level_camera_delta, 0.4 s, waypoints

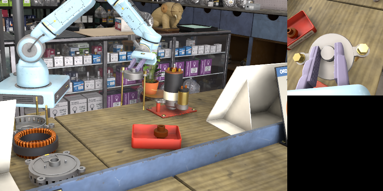R -39 318 1430, -40 50 -77, -89 -1 46, 23. Base. Camera 527, 1 29 96, 100 -3 0

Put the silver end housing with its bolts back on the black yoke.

R548476568500449500477 B500500500
